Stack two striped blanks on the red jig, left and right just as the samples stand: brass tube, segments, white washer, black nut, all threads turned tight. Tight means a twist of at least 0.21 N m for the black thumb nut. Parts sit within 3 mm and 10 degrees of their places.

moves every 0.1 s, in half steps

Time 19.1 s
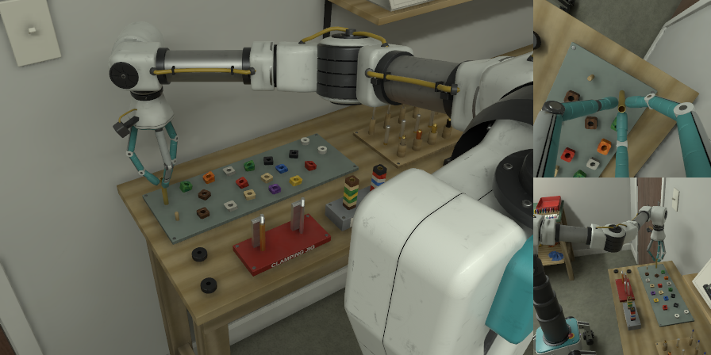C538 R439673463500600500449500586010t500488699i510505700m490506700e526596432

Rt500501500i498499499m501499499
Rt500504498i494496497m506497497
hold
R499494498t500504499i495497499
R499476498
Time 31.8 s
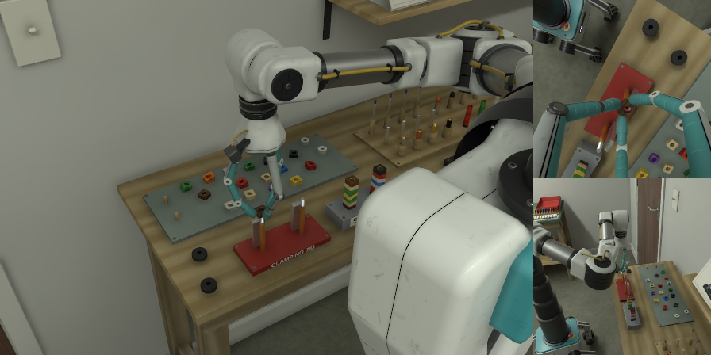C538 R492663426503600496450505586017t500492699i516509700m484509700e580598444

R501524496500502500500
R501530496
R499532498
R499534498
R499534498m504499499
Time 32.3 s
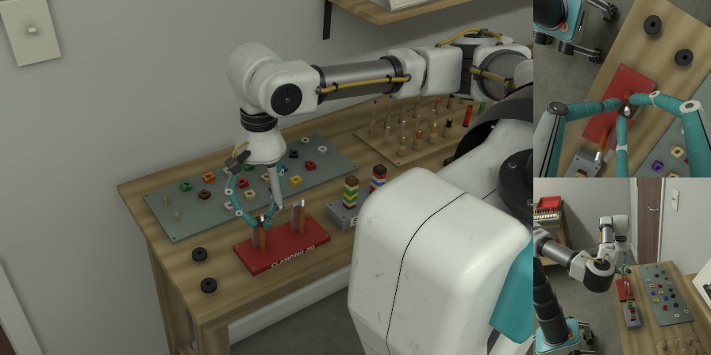C538 R492669426503600495451506587017t500492699i516509700m484509700e581601443

R499542496
R501554496
R501562496
R501564497
R499556498
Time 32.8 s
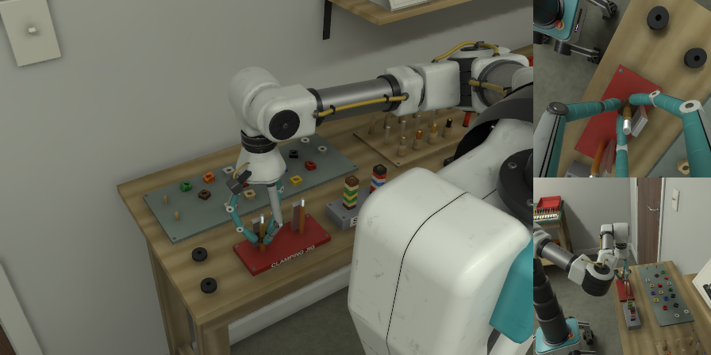C538 R492679426503600495451506587017t500492699i516508700m484509700e581606441

R499542498
R499526496
hold
hold
hold
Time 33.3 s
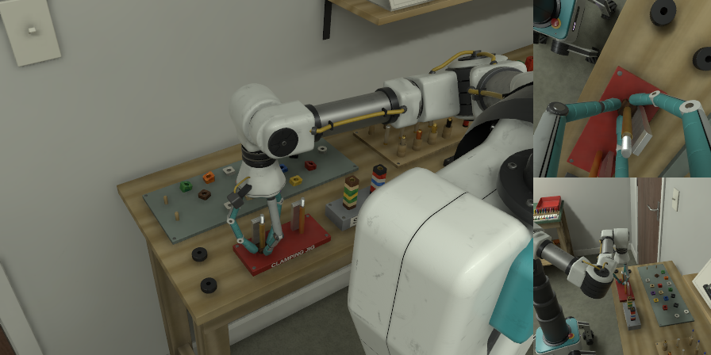C538 R492685426503600495451505587017t500492699i516508700m484509700e581609440

hold
hold
R501498497i498500500m502499500
Rt500499500i499500500m500500501
R502498495i501500500m499501500
Rt500498500i501501500m498501500
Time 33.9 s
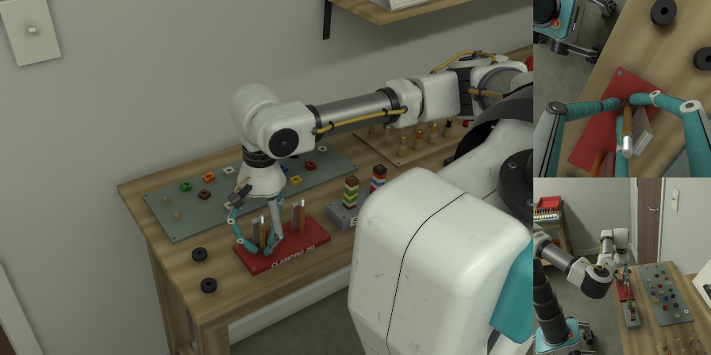C538 R492685425502600495451505587019t500491699i517509700m483509700e581609440

R502496495t500497500i502501500
R501488496t500497500i503502500m497502500
R501472496t500488500i507504499m493504499
R499450496t500488500i505503499m495503499
R499424496i501501500m498501500e503464516
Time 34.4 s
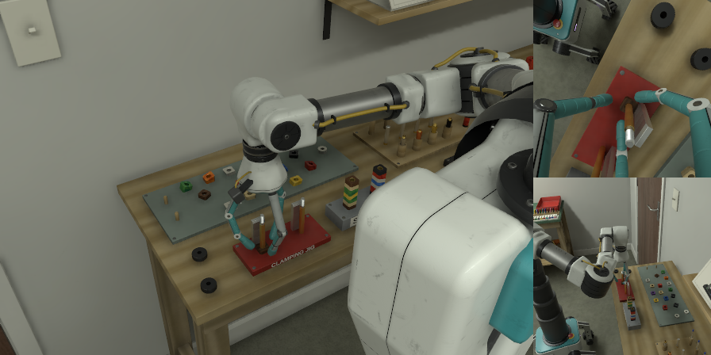C538 R493681425502600495450505587038t500477699i524513699m477513699e581607441

R499400498i498499500m502499500e500452519
R499384503i497499500
R496382514500502500500
R491416548502506499500
R483458584502510499500
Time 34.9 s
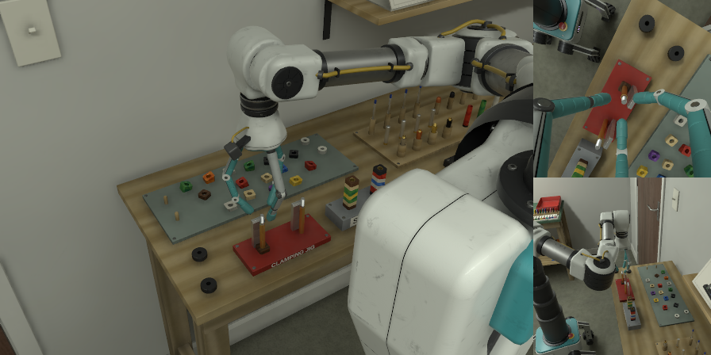C538 R492661429502600496452504588035t500476699i521512699m479512699e581598444

R478500612503512501500
R475526621503512501500
R475544621505512502500
R478556616505512502500
R480560611507512502500e476512498
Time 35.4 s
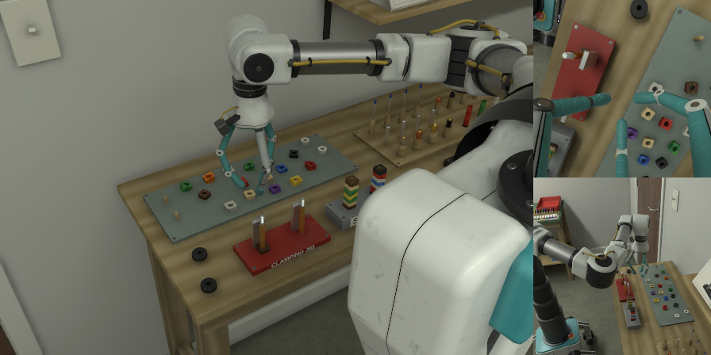C538 R487668453501600497460503591035t500476699i521512699m479512699e578598444

R481558602507512502500e471512497
R483548584507510502500e474508499
R488536562504508501500
R494520538
R496508518503502501500
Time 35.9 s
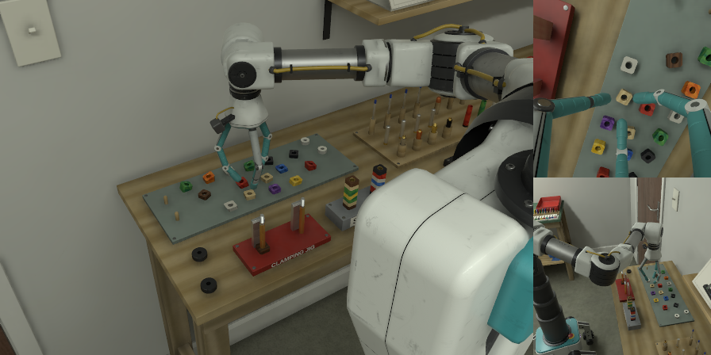C538 R484676468501600499465501594035t500476699i521512699m479512699e573600444

hold
hold
hold
R501498496
R502506493497500499500
R502520489495500498500
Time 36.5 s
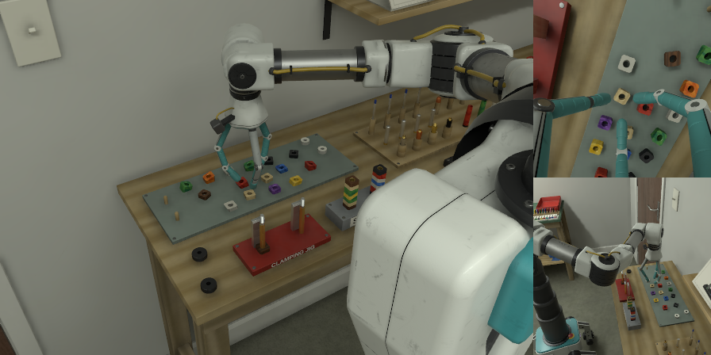C538 R484677469500600499465501594035t500476699i521512699m479512699e572600444

R504534486492500496500
R504542486492500496500
R503540490
R502534493
R501526496
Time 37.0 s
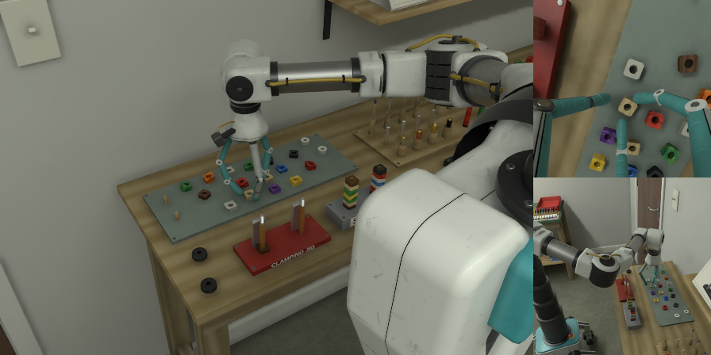C538 R485685467502600495465505594035t500476699i521512699m479512699e571603443

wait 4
R499498498
hold
hold
R499498496
hold
hold
Rt500504500i496498500m504498500
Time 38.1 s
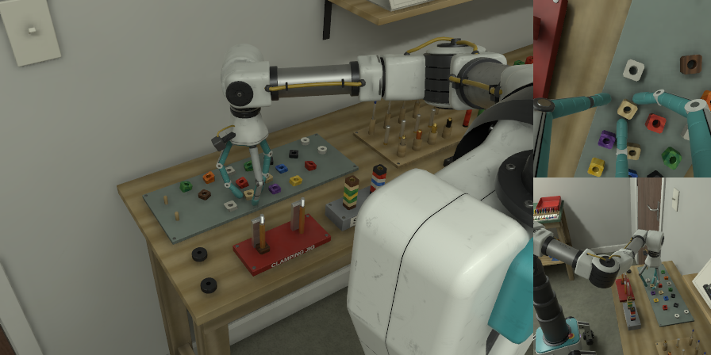C538 R485687467502600495465505594035t500476699i520512699m479512699e571604442

hold
Rt500504500m504498500
Rt500504500i497498500m504498500
Rt500504500i497498500m504498500
Rt500504500i501500500m500501500
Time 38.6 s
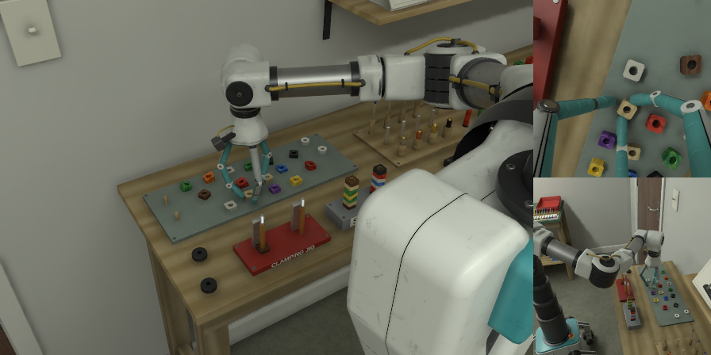C538 R485687467502600495465505594023t500483699i516509699m484509700e571604442

Rt500504500i501501500m499501500
Rt500504500
Rt500504500
Rt500504500
Rt500504500
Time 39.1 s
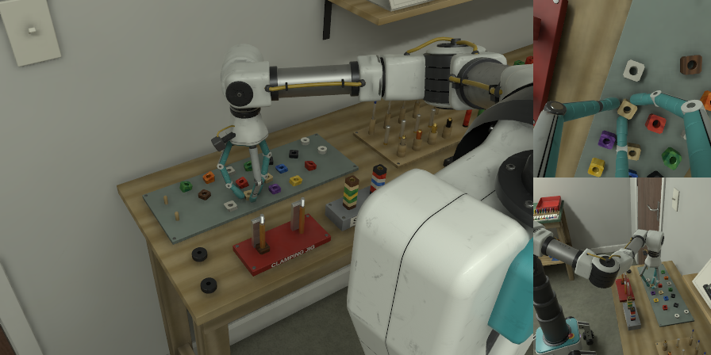C538 R485687467502600495465505594020t500490699i517509699m483510699e571604442

Rt500504500
Rt500504500
Rt500504500
Rt500500499i499500500m501499500
Rt500500499i497499499m503498499
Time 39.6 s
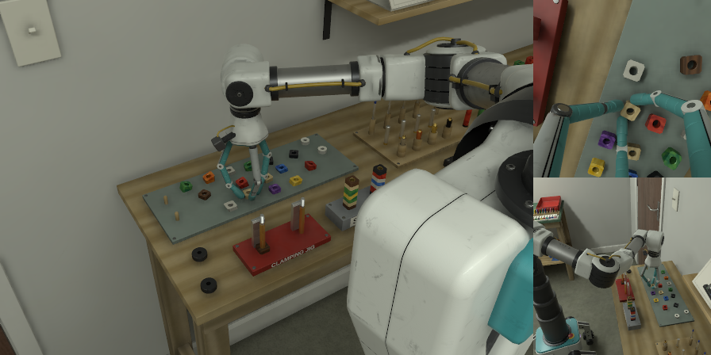C538 R485687467502600495465505594016t500495699i517509699m483510699e571604442

R501490497t500501500i496498499m504498499
R501474497t500501500
R502452489500498500500
R503432473500496500500
R507424449500494500500
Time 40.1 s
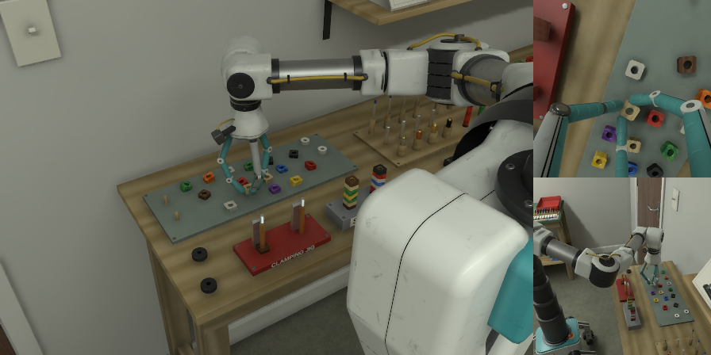C538 R485681465502600495464505593014t500495699i516508699m484509699e572602443

R511420424500490500500
R516422407500488500500e534474507
R516422397500486500500e530474506
R519432391499486498500e527476505
R521444384499486498500
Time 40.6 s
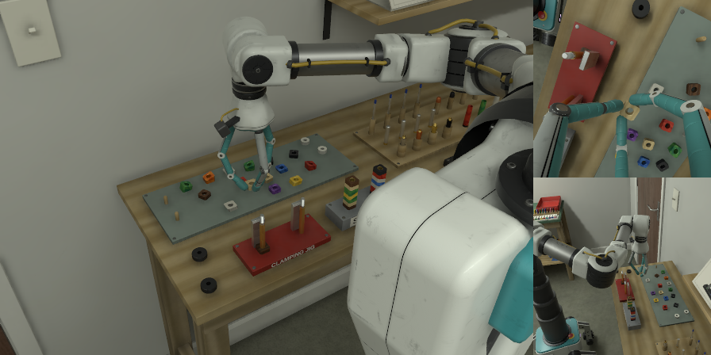C538 R488666449502600496457504590014t500495699i516508699m484509699e578598444

R521462386499488498500i497500499
R520478393497488499500
R515492410497490499500
R511498430
R509500452500494500500
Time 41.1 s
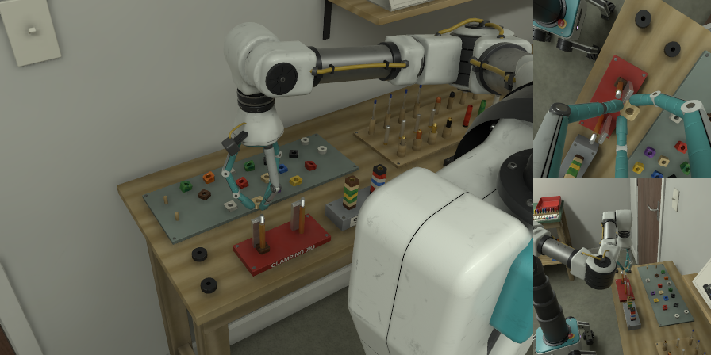C538 R491662429503600496450504587014t500495698i516509699m484509699e580598444

R505500473
R502498487500498500500i497499500
hold
hold
hold
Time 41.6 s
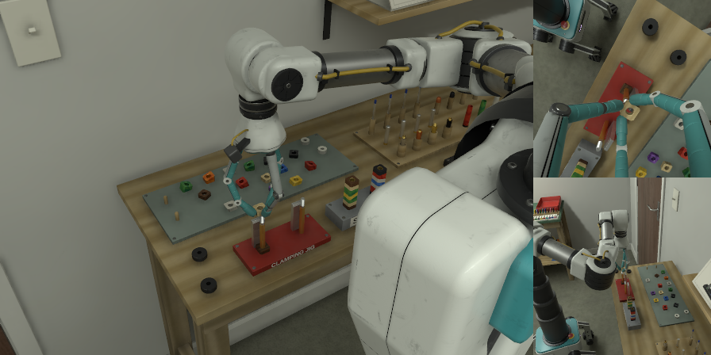C538 R492662426503600496449505586014t500495698i516509699m484509699e580598444

R502500493498500501500
R505502490
R507508489
R506514492
R502520493
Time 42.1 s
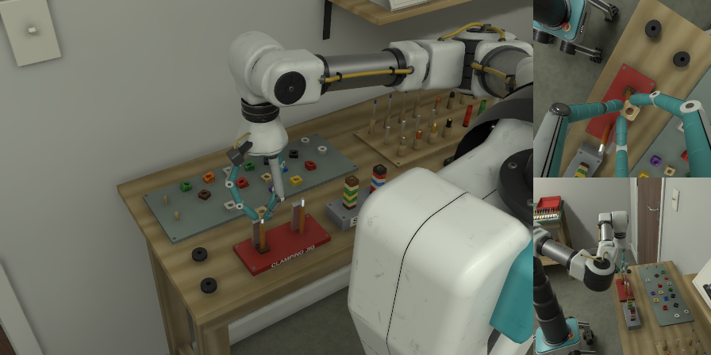C538 R493664425502600495449505586014t500495698i516509699m484509699e581599444

R501526496500502500500
R499528496
R499530498
R499528498500500500500
R499530498
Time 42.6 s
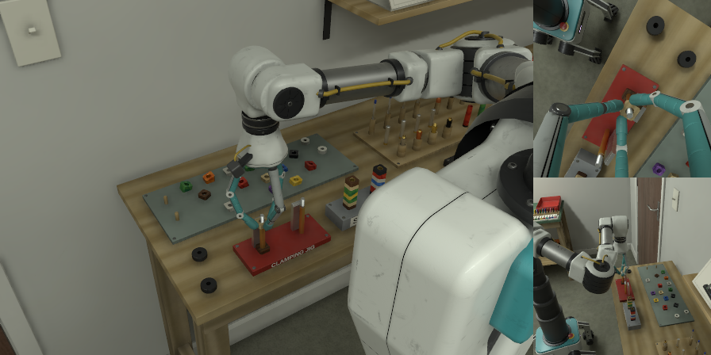C538 R493670425502600495450505586014t500495698i516509699m484509699e581602443

R501536496
R501546496
R499552496
R499554498
R499548498
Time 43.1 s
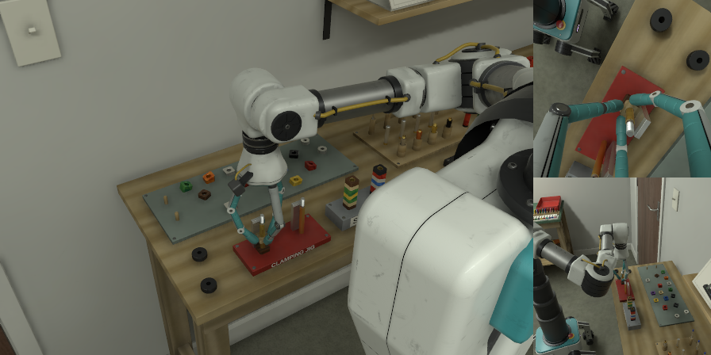C538 R493679425503600495450506586014t500495698i516509699m484509699e581606441

R501536497
hold
R499508496
hold
hold
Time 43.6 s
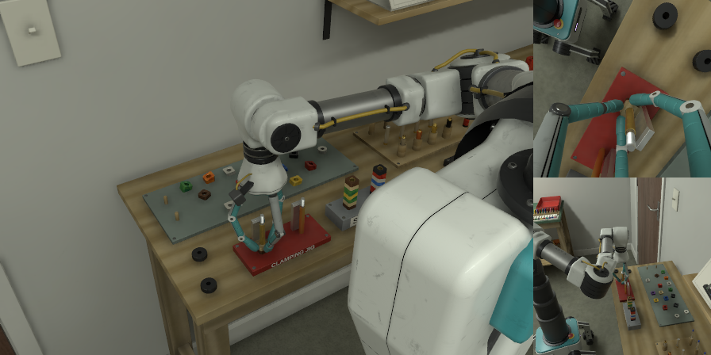C538 R493683425502600495450506586014t500495698i516509699m484509699e582608440

hold
hold
R501498497i499499500m501500500
Ri500500501m500500501
R502498495t500499500i501501500m499500500
Rt500498500i501501499m499501499
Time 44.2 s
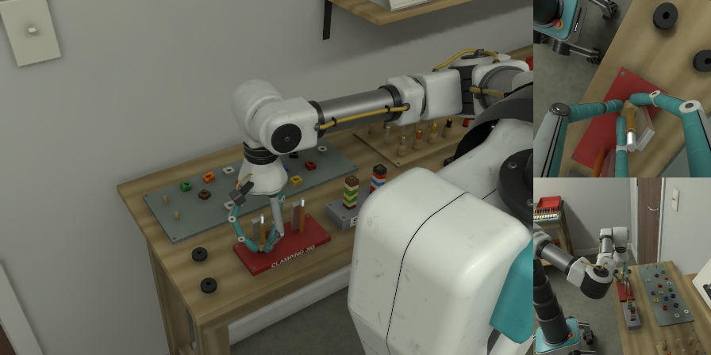C538 R493683425502600495450505586016t500495698i517509700m483509700e582608440

R501496496t500497500i502501499m498501499
R501490496t500497500i503502500m497502500e504490505
R501472496t500486500i507504500m493504500
R501452496t500485500
R501424496t500489501i502502500m497502500
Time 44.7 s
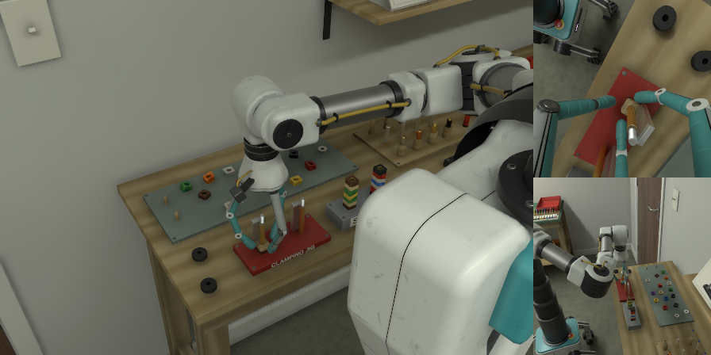C538 R493680424502600495450505586036t500481699i524513699m477513699e582606441

R499402498t500496501i498500500m501500500
R498390511i497499500m503499500
R495396529500502500500t500499500
R490430563502508499500i499499500
R487466596502510499500m501500501
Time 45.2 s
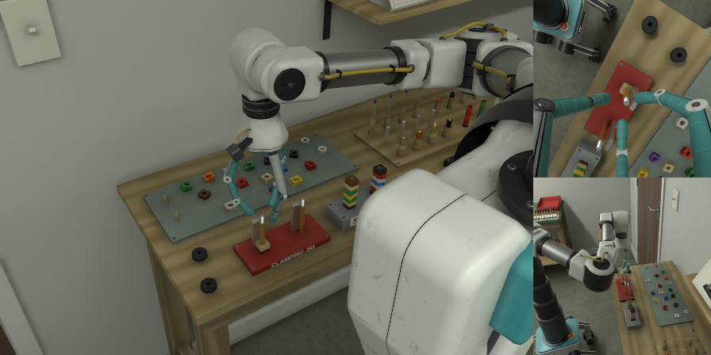C538 R492662429502600496451505587036t500476699i521512699m479512699e581598444

R483500619502514499500e498482505
R482516629503514501500
R482528629504514501500
R482532629504514501500
R482536629504514501500
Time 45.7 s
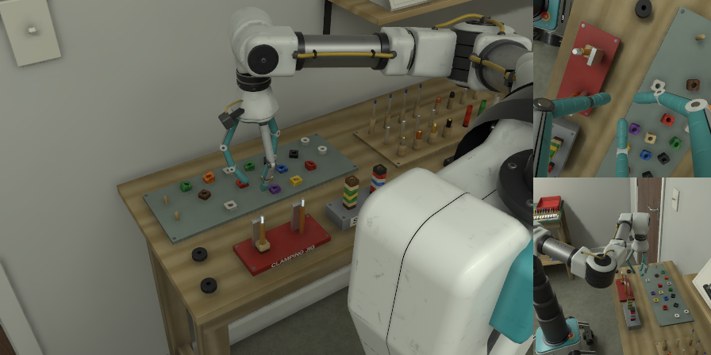C538 R489664454502600496459504591035t500476699i521512699m479512700e579596445

R480538630505514502500
R482538629505514502500
R483538627507514502500
R483534621506514500500
R484532612506512500500e437498497
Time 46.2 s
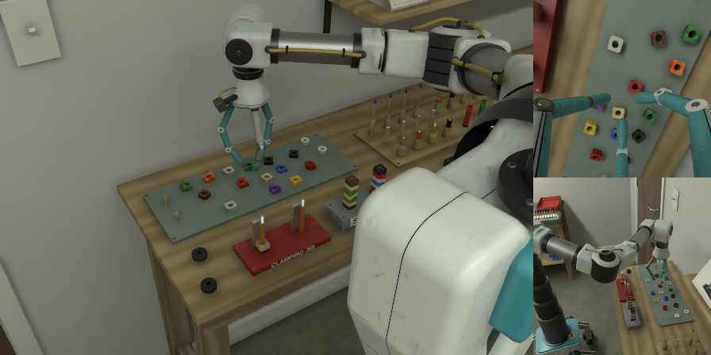C538 R485672480501600498468502595035t500476699i521512699m479512700e569598444

R486526592504510501500
R491520569504508501500
R494510542
hold
hold
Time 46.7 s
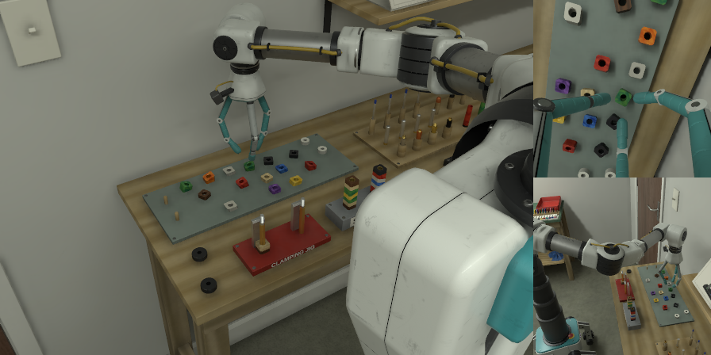C538 R483677494501600499473501596035t500476699i521512699m479512700e560597444

hold
hold
hold
R502512493497500499500
R502526489493500498500
R502540487491500499500
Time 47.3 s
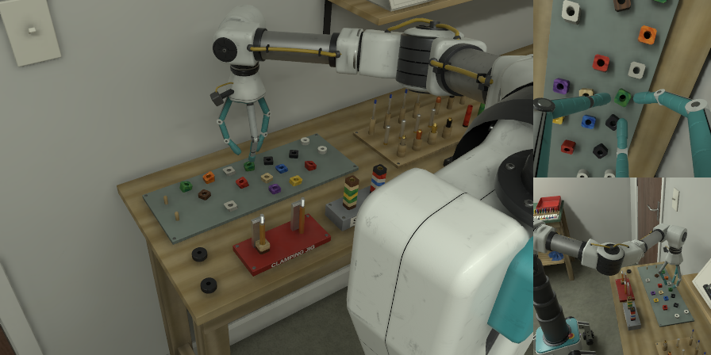C538 R483679494501600499473502596035t500476699i521512699m479512700e559598443

R502542487493500498500
R503538490496500499500
R502530493
R501520496
hold
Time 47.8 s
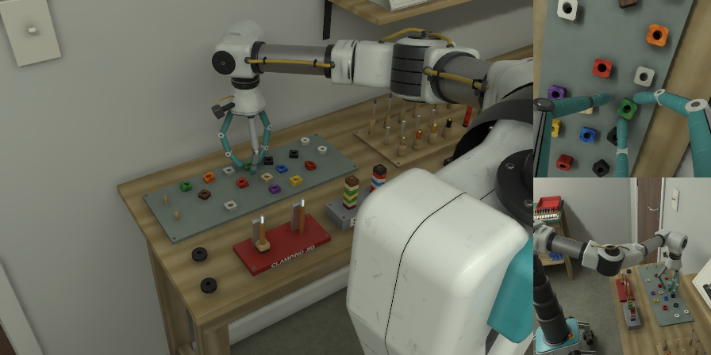C538 R484686492502600495473505596035t500476699i521512699m479512700e557601442

hold
hold
Rt500503500i498499500m503498500
Rt500505500i496498500m505497500
Rt500505500
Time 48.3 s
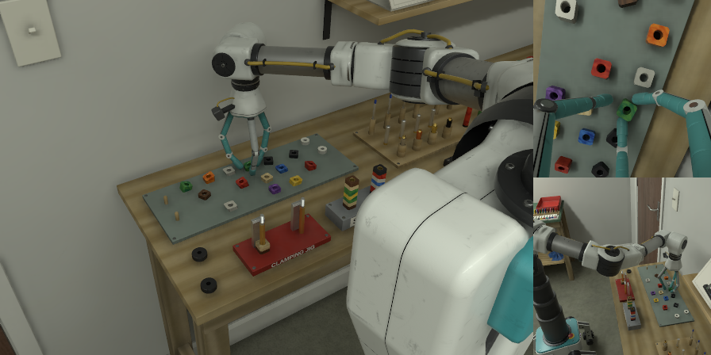C538 R484687492502600495473505596028t500480699i518511699m483510700e557601442

Rt500505500i496498500m505497500
Rt500505500i496498500m505497500
Rt500505500i501500500m501499500
Rt500505500i501501500
Rt500505500i500501500
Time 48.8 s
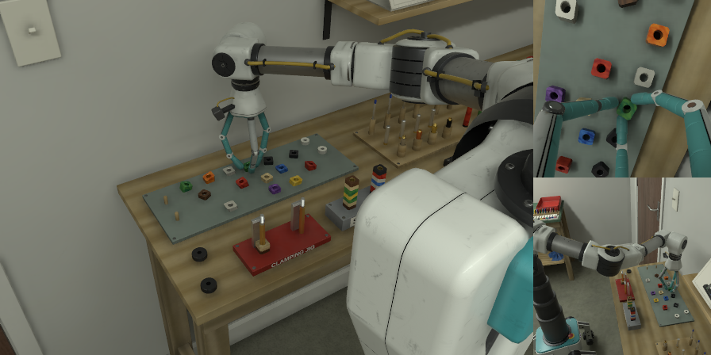C538 R484687492502600495473505596021t500488699i518510700m485509700e557601442

Rt500505500
Rt500505500
Rt500505500
Rt500505500
Rt500502499i496498499m504498499
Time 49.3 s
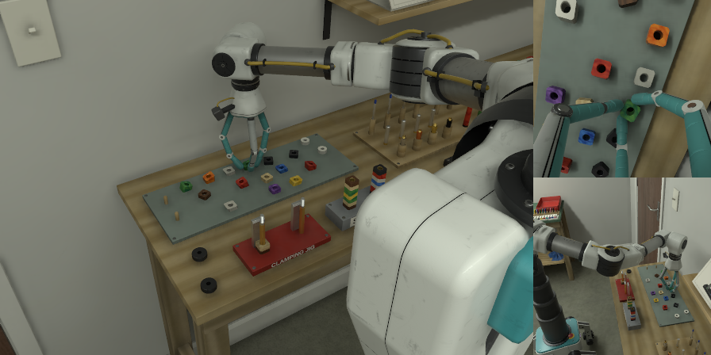C538 R484687492502600495473505596016t500496700i518510700m485509700e557601442

Rt500500499
R501494496t500501499i495497499m505497499
R501476496
R500456489m505498499
R503438465500496500500
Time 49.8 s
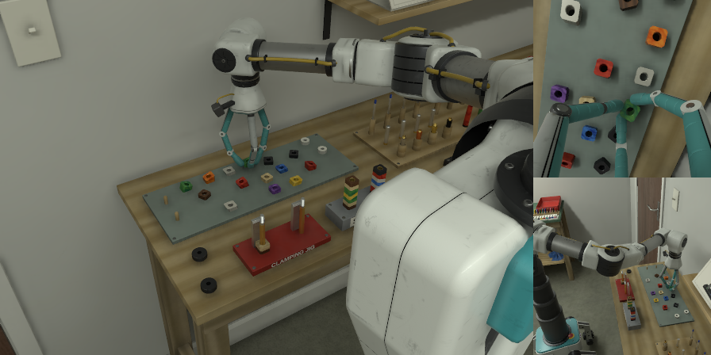C538 R484683492501600495473505596014t500495699i517509700m486507700e558601442

R508432432500492500500e553478513
R513434398500488500500
R517440375500486500500
R518446364500486500500
R518448360499484498500
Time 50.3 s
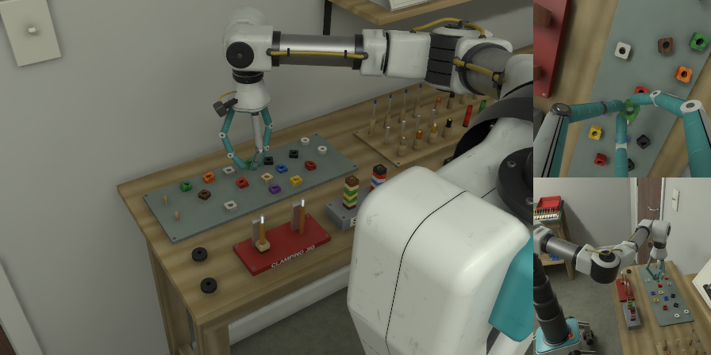C538 R486671471501600496465504594014t500495699i517509700m486507700e571598444

R518448358497484499500
R517448356497484499500e539490503
R517454356497484499500
R517462356497484499500
R517474362497484499500
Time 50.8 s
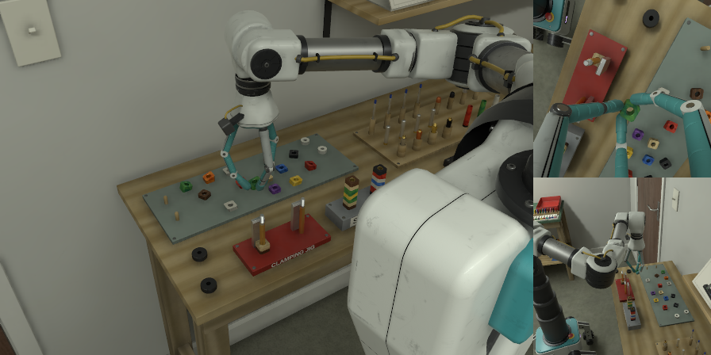C538 R490663443502600496455504589014t500495699i517509700m486507700e579597445

R515486374497486499500
R513496398500490500500
R509500425500492500500
R507502453
hold
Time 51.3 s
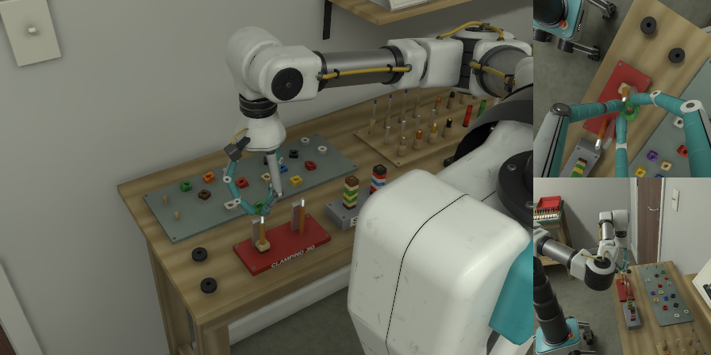C538 R492662427502600497449504586014t500495699i517509700m486507700e580599444

hold
R499498496497500499500
hold
hold
hold
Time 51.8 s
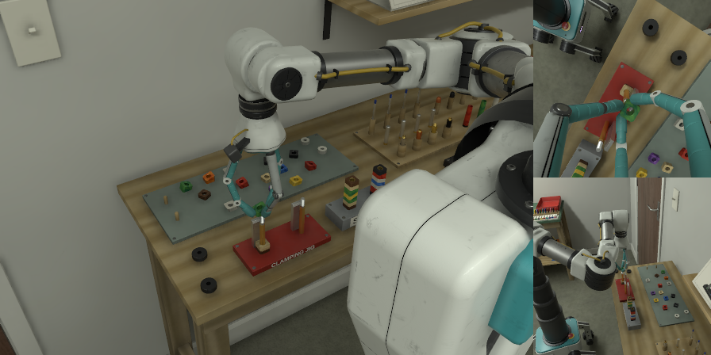C538 R492662426503600496449505586014t500495699i517509700m486507700e580599444

R504498494503496501500
R509502490503492503500
R509510490
R506518492
R502524495
